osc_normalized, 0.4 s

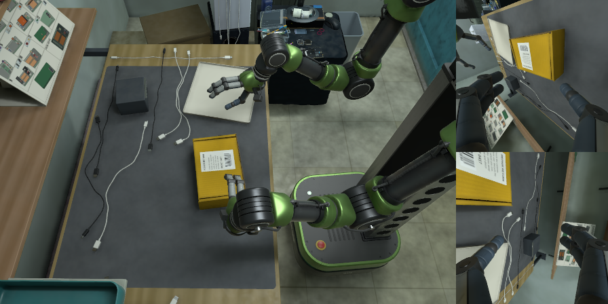R 582 -172 1010, 86 17 -47, 45 14 88, 92, tips 0 -56 145, 12 54 147, -12 54 147. L 588 171 1009, 15 -73 -67, 23 68 -69, 92, tips 0 55 146, 12 -54 147, -12 -54 147. Base. Camera 611 546 1890, -3 -51 -86, -100 8 -1

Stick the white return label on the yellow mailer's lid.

done
